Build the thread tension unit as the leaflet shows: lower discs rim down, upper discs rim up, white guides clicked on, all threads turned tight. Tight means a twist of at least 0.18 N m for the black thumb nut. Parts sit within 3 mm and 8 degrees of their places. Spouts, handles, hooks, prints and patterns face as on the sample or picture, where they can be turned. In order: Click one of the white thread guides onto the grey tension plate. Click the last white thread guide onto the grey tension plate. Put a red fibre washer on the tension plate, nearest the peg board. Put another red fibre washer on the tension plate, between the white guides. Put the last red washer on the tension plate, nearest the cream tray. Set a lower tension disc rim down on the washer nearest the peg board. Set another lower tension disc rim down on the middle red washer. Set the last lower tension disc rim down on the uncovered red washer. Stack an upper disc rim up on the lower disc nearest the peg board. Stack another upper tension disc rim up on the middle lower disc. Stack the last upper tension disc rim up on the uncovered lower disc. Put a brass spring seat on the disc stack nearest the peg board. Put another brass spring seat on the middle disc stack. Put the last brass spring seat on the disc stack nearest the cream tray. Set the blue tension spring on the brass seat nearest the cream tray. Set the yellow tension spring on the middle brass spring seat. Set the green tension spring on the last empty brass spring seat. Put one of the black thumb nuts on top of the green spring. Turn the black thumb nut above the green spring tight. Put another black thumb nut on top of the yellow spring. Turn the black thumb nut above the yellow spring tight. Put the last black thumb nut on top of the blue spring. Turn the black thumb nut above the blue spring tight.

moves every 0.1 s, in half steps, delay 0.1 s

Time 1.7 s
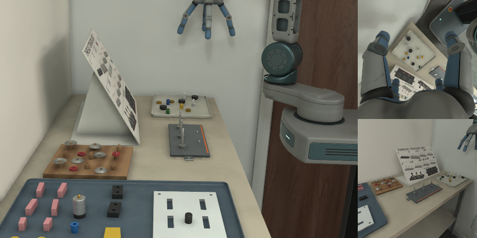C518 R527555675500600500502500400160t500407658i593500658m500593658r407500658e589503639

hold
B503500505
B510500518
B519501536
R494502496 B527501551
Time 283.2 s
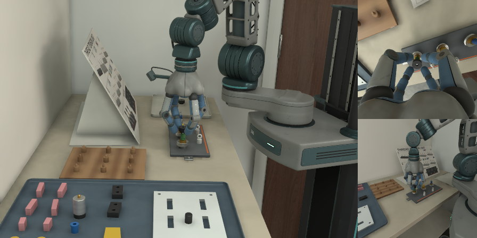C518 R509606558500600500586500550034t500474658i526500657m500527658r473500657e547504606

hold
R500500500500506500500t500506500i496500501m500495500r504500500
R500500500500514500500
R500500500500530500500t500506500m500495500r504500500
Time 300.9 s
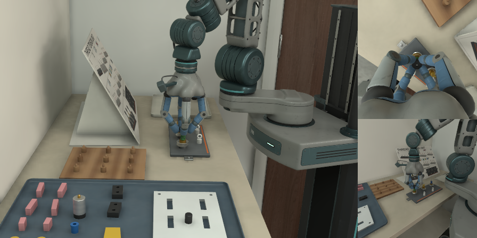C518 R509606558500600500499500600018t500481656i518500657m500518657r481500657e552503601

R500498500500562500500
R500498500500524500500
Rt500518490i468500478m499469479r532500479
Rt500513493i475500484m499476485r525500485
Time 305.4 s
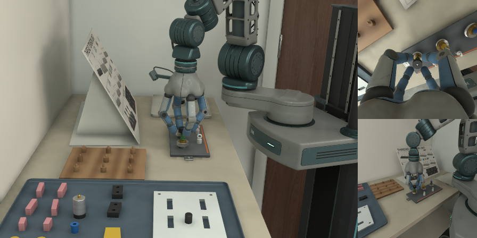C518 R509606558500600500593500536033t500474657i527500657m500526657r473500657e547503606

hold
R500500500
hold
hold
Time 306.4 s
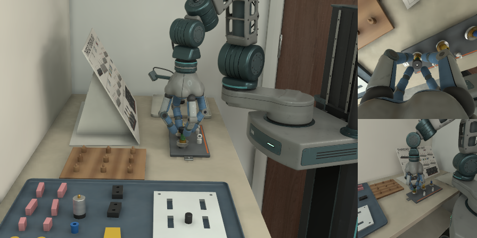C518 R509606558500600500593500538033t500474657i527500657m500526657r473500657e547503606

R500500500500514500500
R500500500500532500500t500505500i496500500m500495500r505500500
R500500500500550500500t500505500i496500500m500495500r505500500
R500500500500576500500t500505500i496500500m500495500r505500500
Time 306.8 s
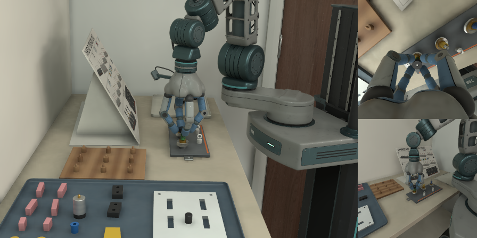C518 R509606558500600500598500521024t500479657i523500657m500522657r478500658e547503606

R500500500500598500500t500499500i496500500m500500499r500500499e499502504
R500500500500608500500t500499499i498500500m500500499r500500499
R500500500500610500500t500511495i487500494m500485493r515500493
R500502500500610500500t500520490i475500485m500471484r529500484
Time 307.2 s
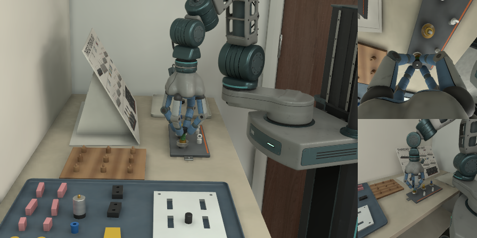C518 R509606558500600500588500452024t500479658i520500658m500522658r478500658e547503606

R500500500500610500500t500525486i466500476m500463476r537500476
R500500500500610500500r535500477
R500500500500606500500
R500498500500588500500i468500478
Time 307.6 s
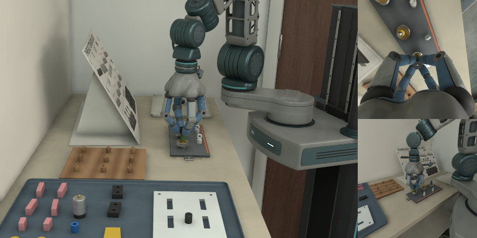C518 R509606558500600500526500404018t500482656i518500656m500519657r481500657e547503606

R500498500500568500500
R500498500500556500500
R500498500500554500500
R500498500500556500500
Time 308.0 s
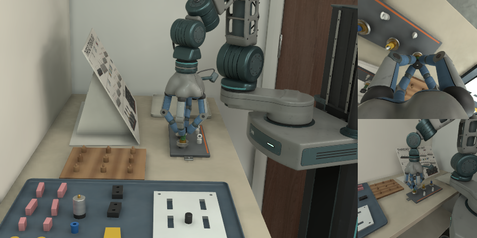C518 R509606558500600500476500403018t500482656i518500656m500519657r482500657e548503605

R500498500500556500500
R500498500500554500500
R497498501500554500500
R497498501500554500500
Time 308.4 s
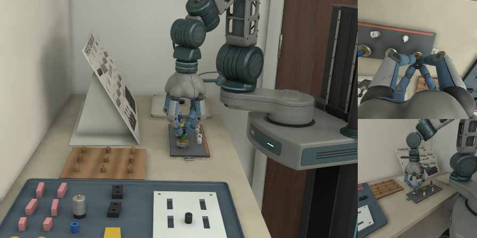C518 R509606558500600500440500420018t500482656i518500656m500519657r482500657e548503605

R499498502500556500500
R499498502500556500500e497500503
R499498502500556500500
R499498502500554500500
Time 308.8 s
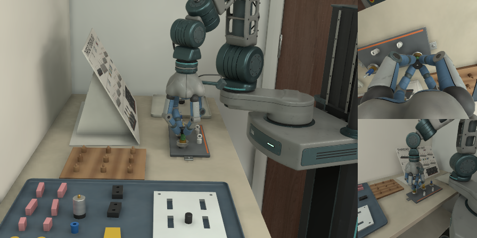C518 R509606558500600500413500451018t500482656i518500656m500519657r482500657e548503605

R499498502500554500500
R499498502500556500500
R499498502500556500500
R499498502500554500500
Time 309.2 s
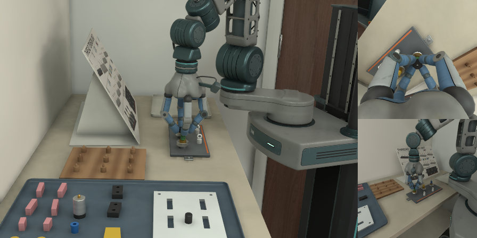C518 R509607558500600500401500490018t500482656i518500656m500519657r482500657e548503604

R499498502500554500500
R499498502500556500500
R499498502500556500500m501465476
R499498502500554500500m501465476
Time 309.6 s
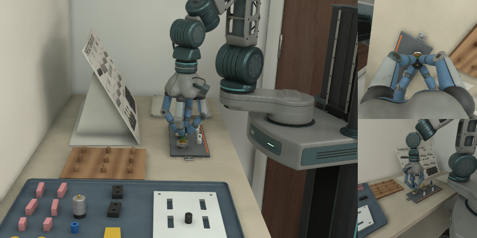C518 R509607558500600500405500530018t500482656i518500656m500519657r482500657e549503603

R499498502500554500500m501465476
R499498502500556500500m501465476
R499498502499556502500i468500479m501465476
R499498502499556502500m502465476
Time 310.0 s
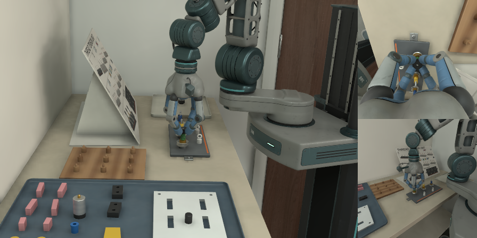C518 R509607558500600500424500566018t500482656i518500656m500519657r482500657e550503603

R499498502500554500500m502465476
R499498502500554500500m502465476
R499498502500556500500m502465476e501502503
R499498502500556500500m502465476
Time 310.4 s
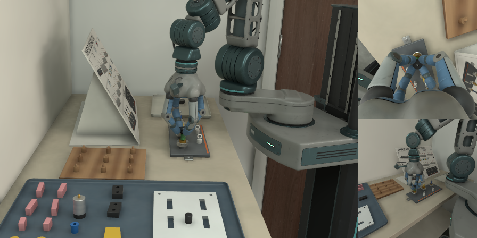C518 R509607558500600500457500590018t500482656i518500656m500519657r482500657e551503602

R499498502500554500500m502465476
R499498502500554500500m502465476
R501498503500556500500m502465476
R501498503500556500500t501521488i472500482m502468479r531500480
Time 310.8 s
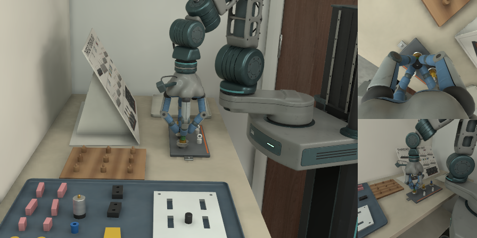C518 R509607558500600500496500600017t500482656i518500656m500519657r482500657e551503602

R501498503502556501500t501523486i468500479m502465476r534500477
R501498503502554501500m502465476
R501500503500552500500m502465476
R501498503500534500500m502465476
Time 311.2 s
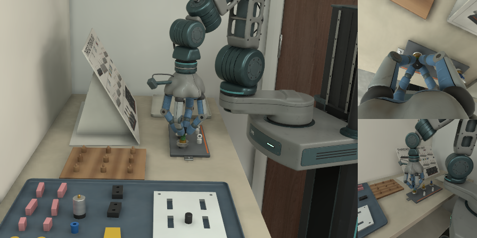C518 R509607558500600500535500593017t500482656i518500656m500519657r482500657e553503600

Rm502465476
Ri469500479m502465476
Rt501523486m502465476
Rt500518490i476500485m502472483r527500484
R501498503500498500500t500506497i491500496m501490495r510500495
R501498503500496500500t500499500i501500500m500501500r499500500
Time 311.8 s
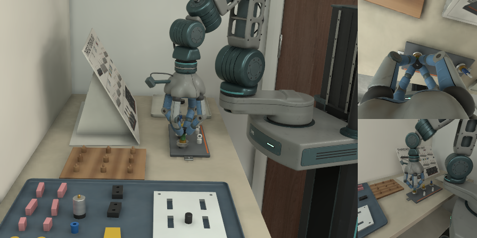C518 R509607558500600500545500589018t500482656i518500656m500519657r481500657e553503600

R501500503500490500500t500497500i503500500m500503500r497500500
R499500502500482500500t500496500i505500500m500505500r495500500
R500500500500466500500t500494500i506500500m500506500r494500500
R500500500500448500500t500494500
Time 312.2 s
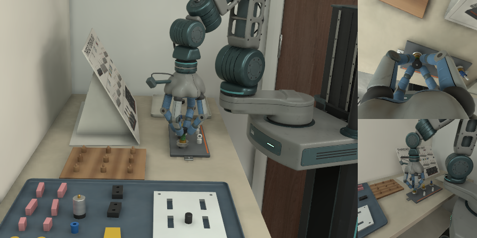C518 R509606558500600500536500593026t500478657i522500657m500523657r477500657e553503600

R500500500500428500500t500496500
R500500500500412500500t500499500e487498512
R500500500500404500500
R500500500500402500500
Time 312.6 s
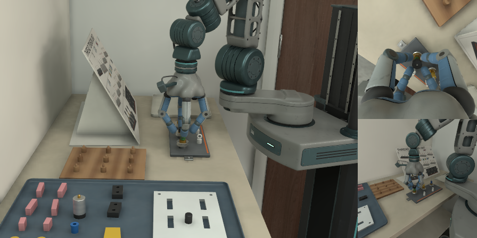C518 R509607558500600500480500598034t500473657i526500657m500526657r473500657e551503602

R501500498500402500500
R500498500500402500500
R499498502500402500500
R500500500501402498500
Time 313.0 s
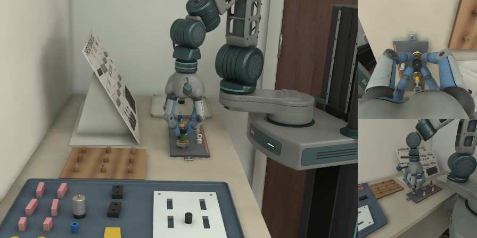C518 R509606558499600500420499560034t500473657i526500657m500527657r473500657e550503603

R501500498501402498500
R500500500500402500500
R499500502500402500500
R500500500500402500500
